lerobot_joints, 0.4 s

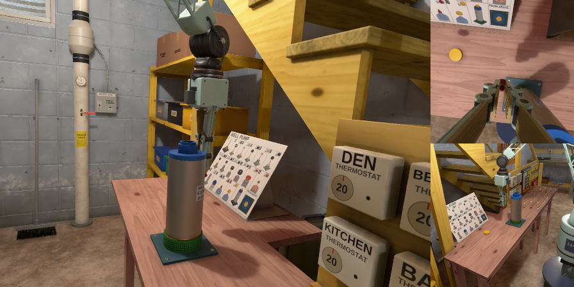R joints 68 19 115 0 45 21, 265 -586 207, 1 -2 -100, -100 0 -1, 10. Torso joints 15. Camera -472 -287 386, 90 -41 -15, -40 -91 7
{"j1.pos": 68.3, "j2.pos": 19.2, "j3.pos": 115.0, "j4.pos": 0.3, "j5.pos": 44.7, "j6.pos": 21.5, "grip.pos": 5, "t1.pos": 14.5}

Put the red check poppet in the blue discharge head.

{"j1.pos": 70.3, "j2.pos": 11.6, "j3.pos": 113.0, "j4.pos": -0.1, "j5.pos": 55.4, "j6.pos": 19.7, "grip.pos": 0, "t1.pos": 14.5}
